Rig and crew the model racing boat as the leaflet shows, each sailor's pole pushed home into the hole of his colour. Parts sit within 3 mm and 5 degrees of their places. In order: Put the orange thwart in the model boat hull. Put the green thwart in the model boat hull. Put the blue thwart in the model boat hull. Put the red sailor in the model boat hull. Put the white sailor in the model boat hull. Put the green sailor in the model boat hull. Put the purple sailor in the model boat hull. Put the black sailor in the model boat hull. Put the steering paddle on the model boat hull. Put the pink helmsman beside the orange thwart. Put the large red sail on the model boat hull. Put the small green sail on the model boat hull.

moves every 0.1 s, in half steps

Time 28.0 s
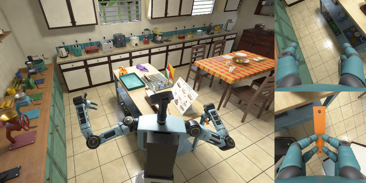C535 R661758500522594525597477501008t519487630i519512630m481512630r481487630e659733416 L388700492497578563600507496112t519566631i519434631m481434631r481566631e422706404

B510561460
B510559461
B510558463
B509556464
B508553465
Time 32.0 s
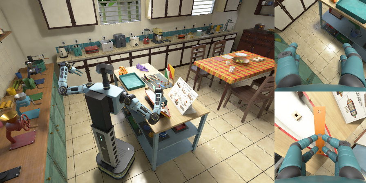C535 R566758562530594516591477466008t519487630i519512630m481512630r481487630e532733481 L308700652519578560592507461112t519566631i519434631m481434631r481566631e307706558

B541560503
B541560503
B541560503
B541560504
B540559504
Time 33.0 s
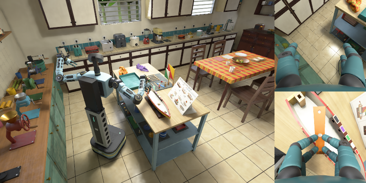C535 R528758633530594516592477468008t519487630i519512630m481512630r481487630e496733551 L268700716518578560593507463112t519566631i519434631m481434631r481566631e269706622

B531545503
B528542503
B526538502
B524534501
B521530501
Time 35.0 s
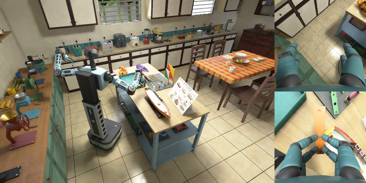C535 R518759668527595513590481461008t519487630i519512630m481512630r481487630e479730591 L248700747517578560593507464112t519566631i519434631m481434631r481566631e249706657

R595498497499540515500
R589496491499544515500
R571496482501546515500
R555496474501546515500
R538496467501544515500
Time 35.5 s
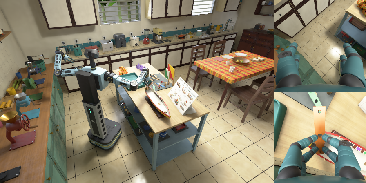C535 R533758665517598506575490434008t519487630i519512630m481512630r481487630e486718596 L249700747517578560593507464112t519566631i519434631m481434631r481566631e249706657

R525496462499544515500e503496508
R512498457499544515500
R501500453498544516500
R490500447498544516500
R483500444498542516500
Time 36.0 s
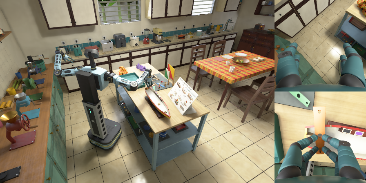C535 R534758655507600501551498414008t519487630i519512630m481512630r481487630e485719596 L249700747517578560593507464112t519566631i519434631m481434631r481566631e249706657

R478504445499538515500e486520475
R478510451498532512500e486512474
R483516466497522507500e491504479
R490522481498512506500e494500487
R495520492e497498492
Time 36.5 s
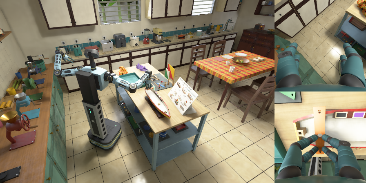C535 R531761648500600500535500406008t519487630i519512630m481512630r481487630e482723592 L248700747517578560593507464112t519566631i519434631m481434631r481566631e249706657

R499516497
hold
hold
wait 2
R498502499
R497506497
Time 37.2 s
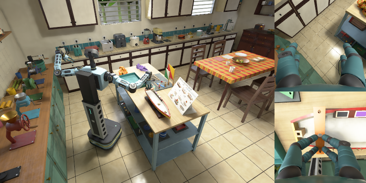C535 R531763648500600500535500406008t519487630i519512630m481512630r481487630e482722591 L248700747517578560593507464112t519566631i519434631m481434631r481566631e249706657

R497508497
R499510497
R498512499498500499500
R498514499
R500512500
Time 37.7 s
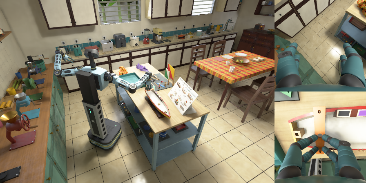C535 R531765647500600499535499406008t519487630i519512630m481512630r481487630e482723591 L248700747517578560593507464112t519566631i519434631m481434631r481566631e249706657

R501512498
R501510498
R499510497
R498508499
hold
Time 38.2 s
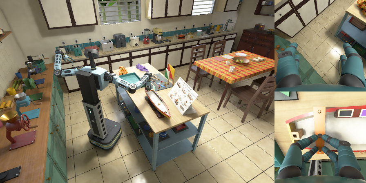C535 R531767647500600499535499406008t519487630i519512630m481512630r481487630e482724591 L248700747517578560593507464112t519566631i519434631m481434631r481566631e249706657

hold
R500500500500500500500
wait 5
Rt500508497i500485493m500487494r500514494
Rt500501499i500495497m500496497r500505497
Rt500492500i500507500m500507500r500493500
Rt500489501i500513501m500512501r500488501
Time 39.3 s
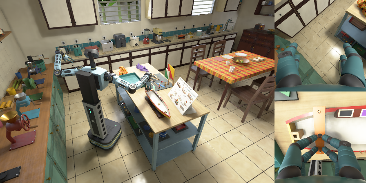C535 R531767647500600499535499406014t519483630i519513630m481514629r481485630e481724591 L248700747517578560593507464112t519566631i519434631m481434631r481566631e249706657

Rt500489501i500514501m500514502r500487501
Rt500494501i500509501m500509501r500492501
Rm500504501
hold
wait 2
R498476499
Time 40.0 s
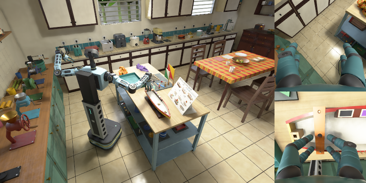C535 R531767647500600499535499406033t519475631i519525631m481525631r481475631e481724591 L248700747517578560593507464112t519566631i519434631m481434631r481566631e249706657

R501454496501500498500
R513442488500496489500
R528446476496492477500
R543458465494488466500
R550470459494486459500
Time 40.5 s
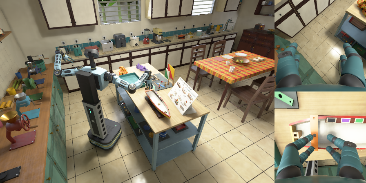C535 R536757644514599498539493408033t519475631i519525631m481525631r481475631e481723589 L248700747517578560593507464112t519566631i519434631m481434631r481566631e249706656

R556476455493486457500
R556480453492486454500
R558480454492486454500
R558482454492484454500
R557482455492484454500
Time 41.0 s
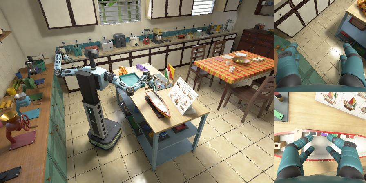C535 R548753634544590497543476413033t519475631i519525631m481525631r481475631e476729584 L248700747517578560593507464112t519566631i519434631m481434631r481566631e249706657

R555484457491486456500
R546486464493488461500
R534488472494490470500
R519492484496494481500
R510496491
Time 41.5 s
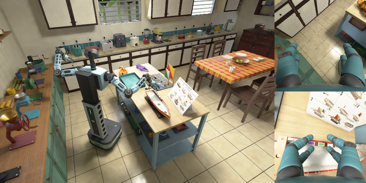C535 R557750628563578497543463418033t519475631i519525631m481525631r481475631e470732580 L248700747517578560593507464112t519566631i519434631m481434631r481566631e249706657

hold
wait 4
R499500502
hold
R499500502
hold
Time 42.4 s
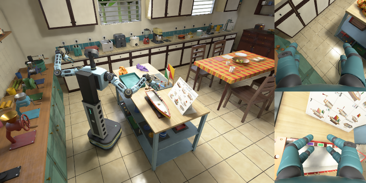C535 R557750628563577497542462418033t519475631i519525631m481525631r481475631e470733579 L248700747517578560593507464112t519566631i519434631m481434631r481566631e249706657

hold
B499499503
B497496513
B493492526
B489487539
B486483550
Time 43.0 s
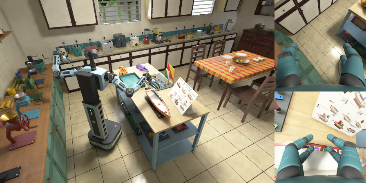C535 R558750639564577502548462421033t519475631i519525631m481525631r481475631e475733584 L242700735513578561595507471112t519566631i519434631m481434631r481566631e249706644

B484480560
B483477567
B482476572
B481475574
B481476573
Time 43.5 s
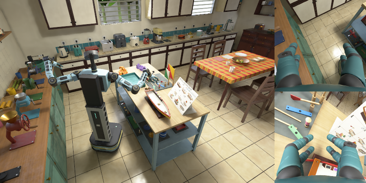C535 R557750674561577518567462436033t519475631i519525631m481525631r481475631e491733601 L227700687497578563600507496112t519566631i519434631m481434631r481566631e257706602

B482477569
B484479563
B486482555
B488485544
B491489532
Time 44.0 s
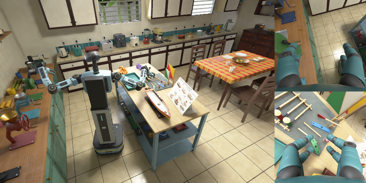C535 R549750705555577531579462452033t519475631i519525631m481525631r481475631e501733618 L224699643483578561598507518112t519566631i519434631m481434631r481566631e272706567

B495494518
hold
hold
hold
hold
